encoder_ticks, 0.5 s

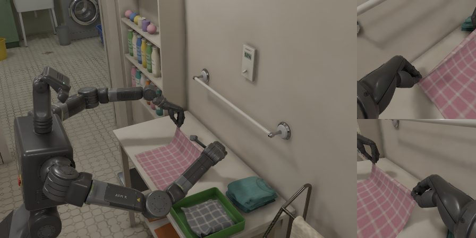R joints 71 21 -40 59 79 -57 -3, 702 -85 853, -3 53 -85, 89 41 22, 0, tips 17 51 120, 25 54 125, 4 53 126, -13 48 122, -27 50 110. L joints 89 42 -78 67 90 -44 8, 704 226 852, 7 -28 -96, -95 28 -15, 0, tips 10 -45 124, 22 -48 125, 1 -54 128, -13 -46 122, -27 -49 109. Torso joints 185. Base. Camera 1 -1249 1841, 37 78 -50, 90 -44 -2
2859,2290,1590,2723,2946,1394,2012,0,17,51,120,25,54,125,4,53,126,-13,48,122,-27,50,110,3063,2529,1156,2815,3067,1545,2143,0,10,-45,124,22,-48,125,1,-54,128,-13,-46,122,-27,-49,109,185,0,0,2048

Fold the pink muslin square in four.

2790,2421,1587,3035,2891,1409,2192,0,19,68,110,20,39,118,5,45,121,-13,48,122,-27,50,110,3099,2687,1126,3100,2949,1575,2335,0,19,-74,108,19,-31,117,5,-39,121,-13,-46,122,-27,-49,109,184,0,0,2048
